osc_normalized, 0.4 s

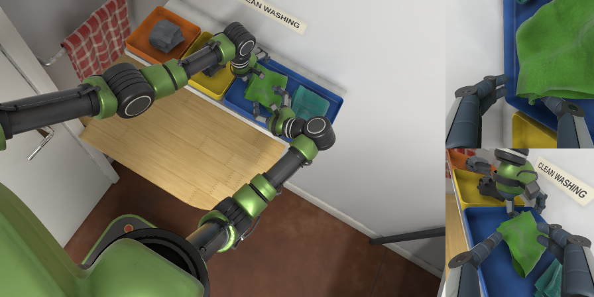R 695 -195 420, 65 66 -37, 74 -45 49, 56, tips 0 -38 146, 12 36 147, -12 36 147. L 816 -112 385, 69 -29 -66, -67 8 -74, 38, tips 0 28 146, 12 -27 146, -12 -27 147. Base. Camera 126 -247 1284, 37 9 -93, 50 -86 11

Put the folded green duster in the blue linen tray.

[0.000, 0.000, 0.000, 0.000, 0.000, 0.000, 0.10, 0.000, 0.000, 0.000, 0.000, 0.000, 0.000, 0.000, 0.000, 0.000, 0.006, 0.059, 0.003, -0.036, 0.055, 0.222, 0.32, 0.000, 0.009, 0.000, 0.000, -0.009, 0.000, 0.000, -0.008, 0.000, 0.000, 0.000, 0.000]
